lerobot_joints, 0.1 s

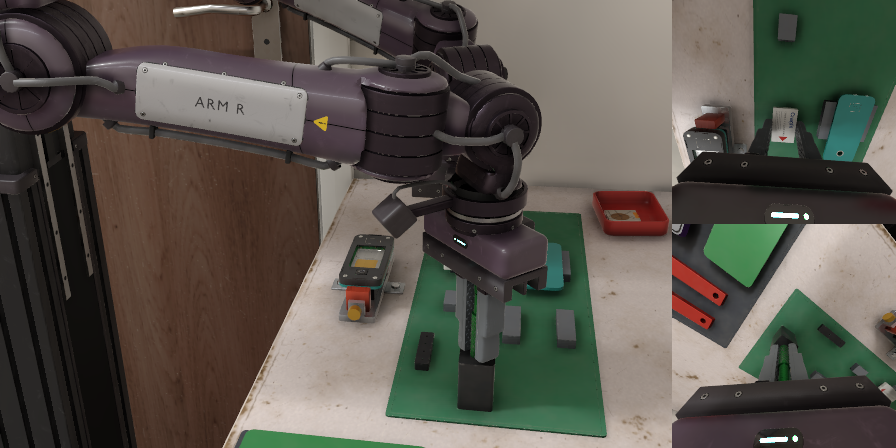R joints 0 2 -5 85 -24 -84 -13, 438 -175 65, 0 0 -100, -68 74 0, 13. L joints 6 8 -27 77 -41 -75 -24, 401 85 26, 0 0 -100, 100 0 0, 33. Torso joints 889. Base. Camera 465 -847 496, -20 88 -42, 98 21 -4
{"right_j1.pos": -0.1, "right_j2.pos": 2.2, "right_j3.pos": -5.2, "right_j4.pos": 85.1, "right_j5.pos": -24.2, "right_j6.pos": -84.3, "right_j7.pos": -13.3, "right_grip.pos": 12, "left_j1.pos": 5.6, "left_j2.pos": 8.4, "left_j3.pos": -26.7, "left_j4.pos": 76.8, "left_j5.pos": -40.5, "left_j6.pos": -74.6, "left_j7.pos": -24.2, "left_grip.pos": 30, "t1.pos": 889.1, "forward.pos": 0.0, "left.pos": 0.0, "turn_left.pos": 0.0}

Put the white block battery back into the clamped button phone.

{"right_j1.pos": -0.5, "right_j2.pos": 1.7, "right_j3.pos": -5.6, "right_j4.pos": 85.5, "right_j5.pos": -19.4, "right_j6.pos": -84.3, "right_j7.pos": -17.7, "right_grip.pos": 0, "left_j1.pos": 5.6, "left_j2.pos": 8.4, "left_j3.pos": -26.8, "left_j4.pos": 76.6, "left_j5.pos": -40.4, "left_j6.pos": -74.5, "left_j7.pos": -24.2, "left_grip.pos": 23, "t1.pos": 889.3, "forward.pos": 0.0, "left.pos": 0.0, "turn_left.pos": 0.0}
